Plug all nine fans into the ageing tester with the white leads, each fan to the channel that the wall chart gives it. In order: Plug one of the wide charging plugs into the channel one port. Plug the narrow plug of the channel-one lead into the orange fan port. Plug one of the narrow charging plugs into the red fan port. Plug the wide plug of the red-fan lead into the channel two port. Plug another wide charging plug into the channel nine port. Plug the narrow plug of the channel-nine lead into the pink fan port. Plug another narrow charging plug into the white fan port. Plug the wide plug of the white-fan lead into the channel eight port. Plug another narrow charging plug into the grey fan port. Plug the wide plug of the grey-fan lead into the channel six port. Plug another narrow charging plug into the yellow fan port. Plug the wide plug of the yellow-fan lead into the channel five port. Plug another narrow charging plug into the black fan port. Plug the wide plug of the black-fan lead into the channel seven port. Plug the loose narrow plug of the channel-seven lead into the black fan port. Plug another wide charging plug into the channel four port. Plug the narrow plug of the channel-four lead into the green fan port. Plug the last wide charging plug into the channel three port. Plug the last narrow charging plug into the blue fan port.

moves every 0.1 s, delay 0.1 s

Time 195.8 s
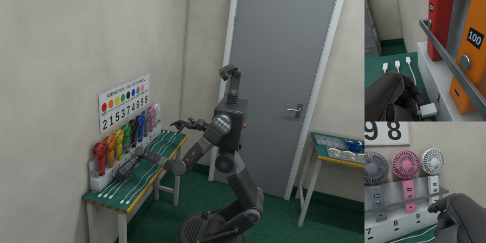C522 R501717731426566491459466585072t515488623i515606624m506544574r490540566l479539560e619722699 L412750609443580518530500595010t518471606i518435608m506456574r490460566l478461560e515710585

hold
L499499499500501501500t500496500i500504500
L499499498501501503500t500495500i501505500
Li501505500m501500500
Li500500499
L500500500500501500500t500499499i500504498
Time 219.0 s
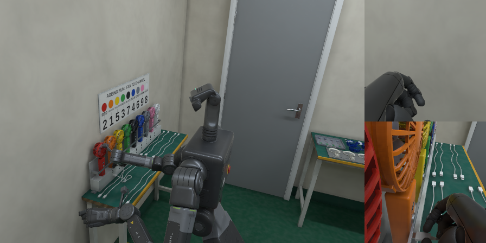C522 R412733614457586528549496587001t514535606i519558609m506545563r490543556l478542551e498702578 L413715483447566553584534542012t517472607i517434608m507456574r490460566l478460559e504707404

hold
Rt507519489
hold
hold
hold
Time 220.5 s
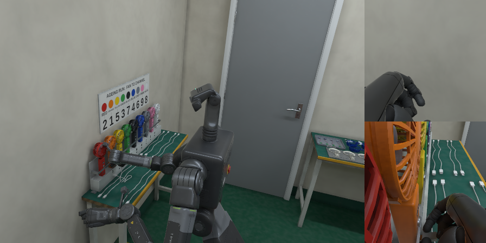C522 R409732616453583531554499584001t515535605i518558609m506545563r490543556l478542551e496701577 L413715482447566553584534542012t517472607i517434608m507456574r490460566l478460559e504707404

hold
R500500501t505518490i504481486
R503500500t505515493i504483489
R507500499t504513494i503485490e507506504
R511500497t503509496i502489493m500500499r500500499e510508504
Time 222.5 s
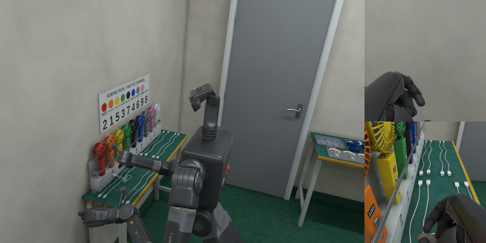C522 R425730610452582531553499585001t517534607i519557609m506544567r490541559l479541554e508711578 L412716483447567553584534542012t517472607i517434608m507456574r490460566l478460559e504707404

R513499490501488498500t500505498i500495498e522509510
R506501493501483498500t500504498i500496498
R503502496501481498500
R502502495500480497500
R502502495500480497500m500500501r500500501l500500501
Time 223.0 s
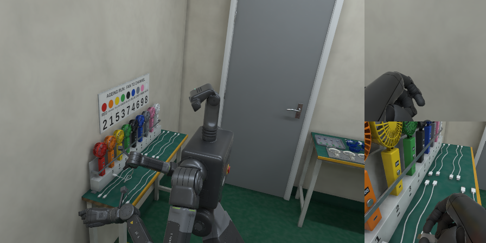C522 R430730605449584519530497595001t517534607i518557609m506544567r490541559l479541554e519715583 L413716483447567553584534542012t517472607i517434608m507456574r490460566l478460559e504707404

R501502494501480497500
R501504494501480498500e518499518
R500504494501480498500
R499504494500480497500
R499503494500480497500
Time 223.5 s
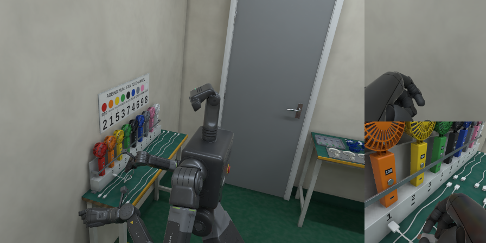C522 R430732601449586503495494600001t517534607i518557609m507543568r490541560l479541555e529716591 L413715483447567553584534542012t517472607i517434608m507456574r490460566l478460559e504707404

R499503494500481498500
R500504494501481498500
R499504493501480498500e511492520
R499503493501480497500
R499503494500480497500
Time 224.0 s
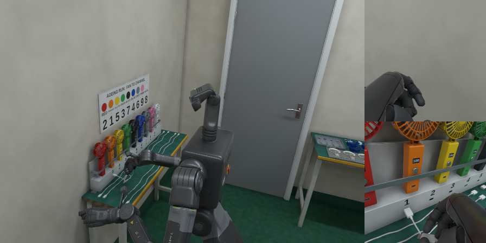C522 R430734597455588487462494592001t517534607i518557609m507543568r490541560l479541555e535713599 L413715483447567553584534542012t517472607i517434608m507456574r490460566l478460559e504707404

R499503494500480497500
R499504493500480498500
R499504493500480498500i501495497
R499504494501480497500
R499504495501480497500
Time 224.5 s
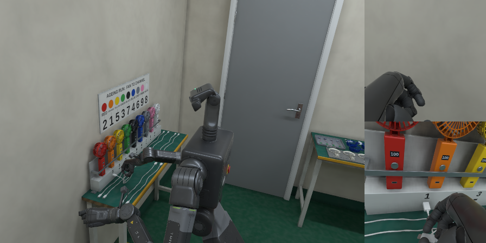C522 R430736592466591474432496573001t517534607i518557609m507543568r490541560l479541555e538708608 L413715483447567553584534542012t517472607i517434608m507456574r490460566l478460559e504707404

R499504494500480498500
R499504495500480498500
R498504495501481497500
R499505496501481497500
R499505496500484498500i501496498e494487512
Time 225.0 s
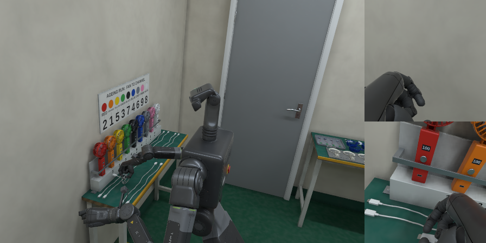C522 R429738589481592467411499546001t517534607i518557609m507543568r490541560l479541555e537702615 L413715483447567553584534542012t517472607i517434608m507456574r490460566l478460559e504707404

R499506497500488499500
R499508496500494499500
R500512495
R500514495
R500516497
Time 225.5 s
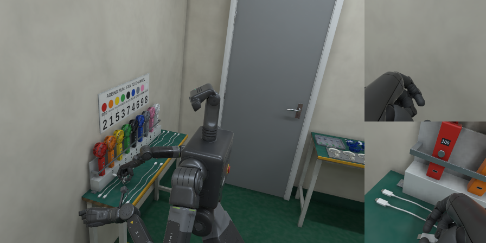C522 R429743587488593465406500533001t517534607i519557609m507543568r490541560l479541555e534699617 L413715483447567553584534542012t517472607i517434608m507456574r490460566l478460559e504707404

R500516499
R500517500
R500516500500499500500
R500516500
R500515500
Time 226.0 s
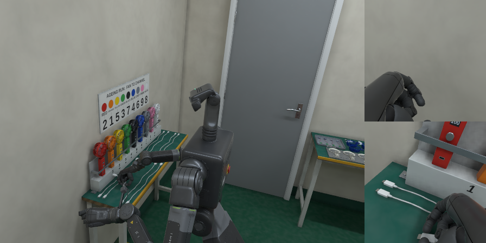C522 R429751587488593465405500532001t517534607i519557609m507543568r490541560l479541555e535702615 L413715483447567553584534542012t517472607i517434608m507456574r490460566l478460559e504707404

R501514500
R501510500
R500505500
hold
hold
